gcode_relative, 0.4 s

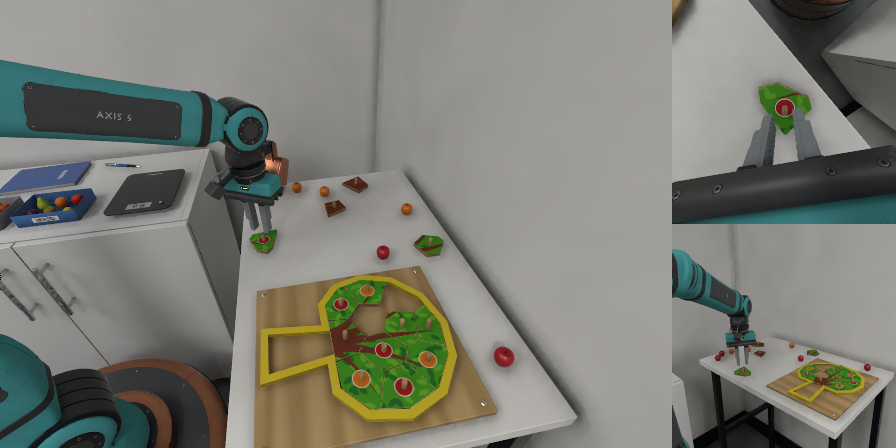R 516 27 51, 0 -1 -100, -52 85 -1, 22. Base. Camera 299 -536 483, 48 64 -60, 78 -62 -4

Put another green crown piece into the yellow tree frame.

G91 G1 X1.3 Y-0.9 Z-1.0
